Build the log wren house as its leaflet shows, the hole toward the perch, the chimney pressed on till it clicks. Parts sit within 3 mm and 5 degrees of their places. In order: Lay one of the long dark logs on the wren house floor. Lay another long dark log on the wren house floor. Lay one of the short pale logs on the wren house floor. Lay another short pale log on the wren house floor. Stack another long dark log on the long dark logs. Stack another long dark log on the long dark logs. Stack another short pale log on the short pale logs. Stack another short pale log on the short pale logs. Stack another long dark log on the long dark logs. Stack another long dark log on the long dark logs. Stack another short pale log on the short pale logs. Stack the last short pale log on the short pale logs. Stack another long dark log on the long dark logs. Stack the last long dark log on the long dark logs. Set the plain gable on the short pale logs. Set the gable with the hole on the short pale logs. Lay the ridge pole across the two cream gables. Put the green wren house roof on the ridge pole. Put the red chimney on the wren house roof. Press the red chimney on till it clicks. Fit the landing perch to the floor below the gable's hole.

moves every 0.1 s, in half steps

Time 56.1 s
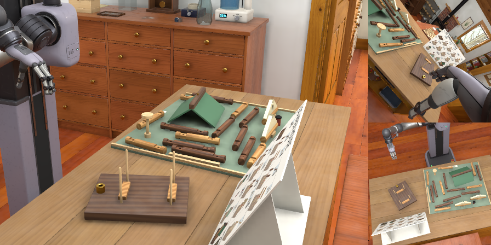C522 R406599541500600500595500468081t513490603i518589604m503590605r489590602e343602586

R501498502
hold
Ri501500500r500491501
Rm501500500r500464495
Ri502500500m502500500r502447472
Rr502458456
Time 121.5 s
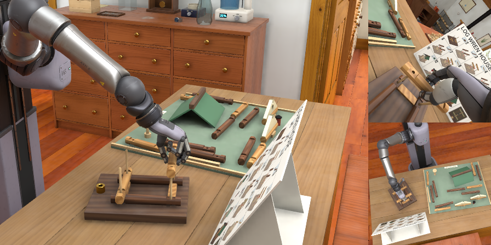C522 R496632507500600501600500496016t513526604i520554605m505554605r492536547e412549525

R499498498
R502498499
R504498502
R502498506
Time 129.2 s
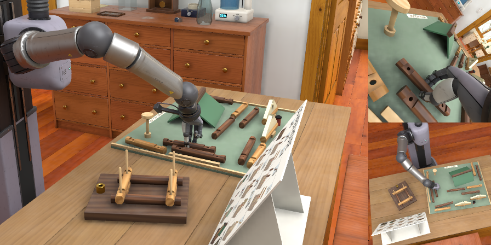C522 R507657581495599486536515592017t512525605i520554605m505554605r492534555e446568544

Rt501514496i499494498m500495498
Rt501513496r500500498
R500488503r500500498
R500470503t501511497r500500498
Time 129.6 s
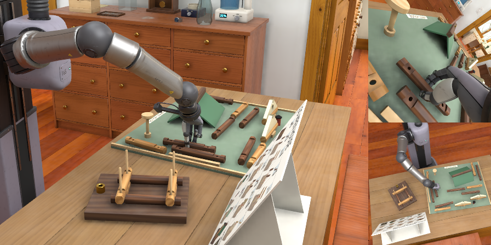C522 R507656581495599486536515592016t513526604i520554605m505554605r492534552e446568544

R500436503500498500500m500494498r500500498
R497402503500494500500
R493370495500488500500r500500498
R489352483502484499500
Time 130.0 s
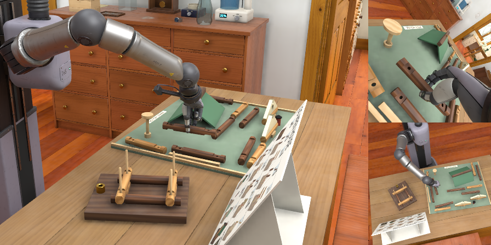C522 R507639580496599486532514594016t512526604i520554605m505554605r492534550e442560543

R476358452502482499500
R460388414503482500500r500501498
R445426380503482500500
R436462356503482500500
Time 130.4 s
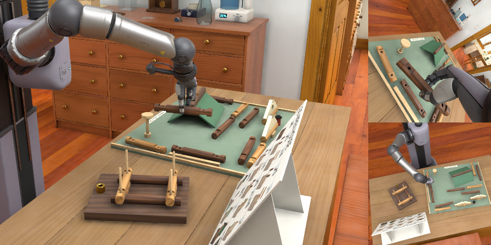C522 R500622565498599487522513597016t512526604i520554605m505554605r492535548e432553535

R432486348501482502500
R431496344501482502500r500501499
R431500347501484502500
R434502350500484500500
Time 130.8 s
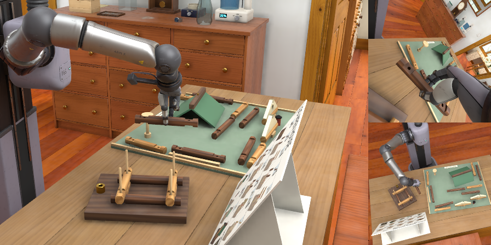C522 R489620539499599489512511599016t512526604i520554605m505554605r492536547e420556524

R440510368500484500500e456538459
R452522392500486500500
R467534426
R483540460
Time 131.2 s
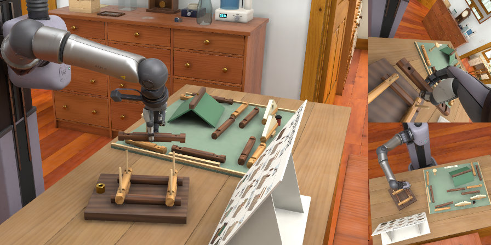C522 R482624521500599490505510599016t512526604i520554605m505554605r492536547e414562518

R492534484498498501500
R497522497
R498508501
hold
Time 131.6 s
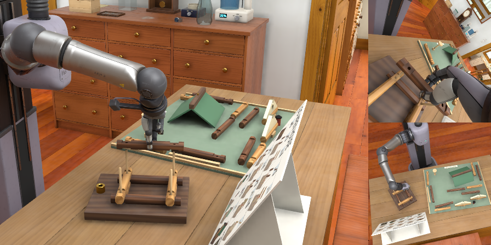C522 R481628520500599489505511599016t512526604i520554605m505554605r492536547e414564517

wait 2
R498498501504500499500
R499500498510502500500
R499504496513502500500
R500506497
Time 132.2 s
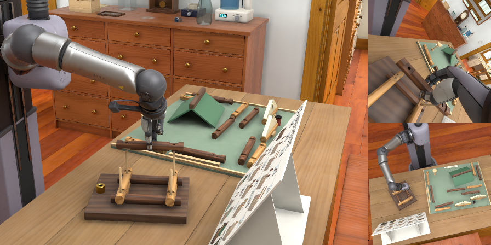C522 R481629520500600493505507600016t512526604i520554605m505554605r492536547e414565517

R500508500
R500508503
R498508504
R498510501
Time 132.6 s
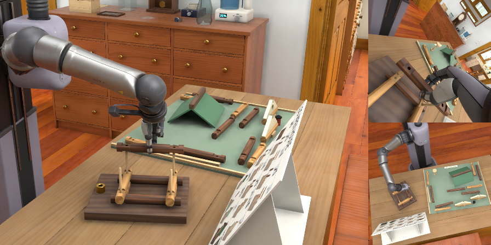C522 R481630519500600495506505600016t512526604i520554605m505554605r492536547e415566517

R498508501
hold
hold
hold
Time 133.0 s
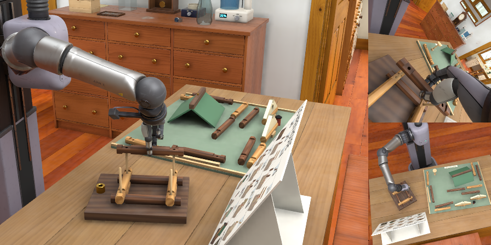C522 R481631519500600495506505600016t512526604i520554605m505554605r492536547e415567517

R498510504
R498524504
R497534503
R498538501
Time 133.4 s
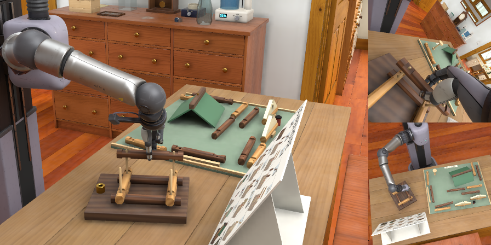C522 R481636519500600495506505600016t512526604i520554605m505554605r492536547e416568517

R498538501
R500538503497498500500
R498538504
R498538504
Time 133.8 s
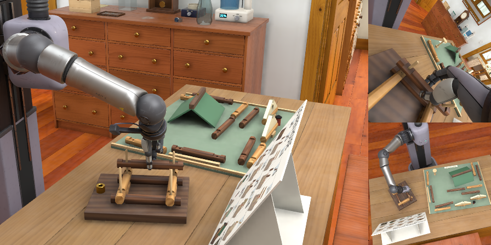C522 R481642520500600494505506600016t512526604i520554605m505554605r492536547e417570517

R497534503
R498528501
R498518501
hold
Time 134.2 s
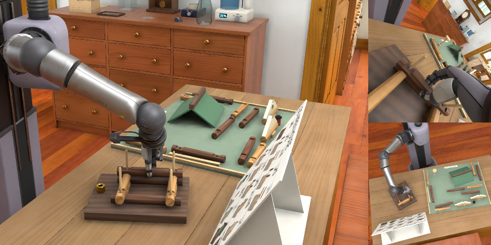C522 R481647519500600494505506600016t512526604i520554605m505554605r492536547e418572517

Rt501512497i500495499
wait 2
Rt501506498i500497499m500497499
Rt500499500i499500500m500499500
Rt500498500i499502500m500501500
Rt500498500i500503500m500503500
Rt500497500i500504500m500504500
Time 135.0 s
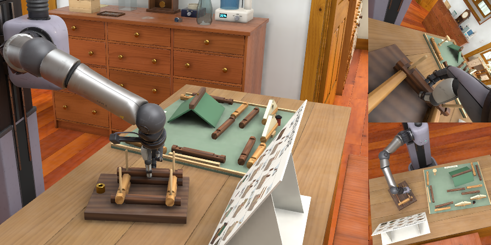C522 R481647519500600494505506600020t512523605i520556606m505556605r492536547e418572517

R500498503t500497500m500504500
Rt500497500m500502500r500499503
Rr500498505
Rr500498507
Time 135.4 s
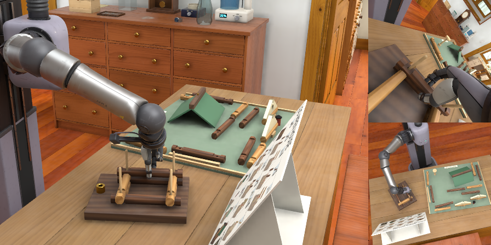C522 R481647520500600494505506600026t512520605i520559606m505559605r492535549e418572517

hold
R498488501r500500503
R498472501r500500502
R500446503
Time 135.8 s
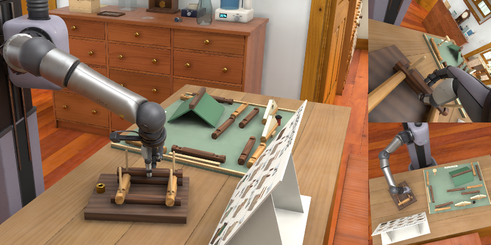C522 R481646519500600494505506600027t512520605i520559606m505559605r492534555e418572517

R500416503
R507404515500510500500
R523408531500528500500
R543432555503548500500
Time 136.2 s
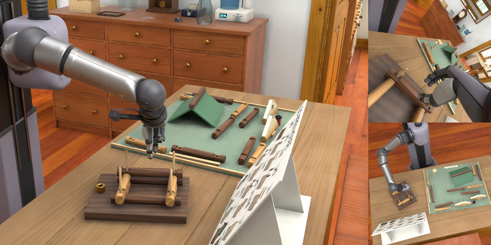C522 R482632521500600494510506599027t512520605i520559606m505559605r492534555e415566517

R562460576503564500500
R575480588503574500500
R579492593502578499500
R579496593503578497500
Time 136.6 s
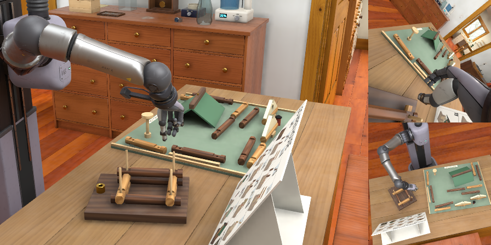C522 R494627535497600496548505588027t512520605i520559606m505559605r492534555e416560520

R576498593502576496500
R571498586502570496500
R561500574500562497500
R544500554500546497500
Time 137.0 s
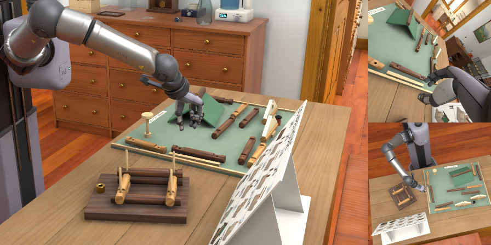C522 R506627549497600498579504561027t512520605i520559606m505559605r492534555e423551529

R524498532502526499500
R509498514
hold
hold
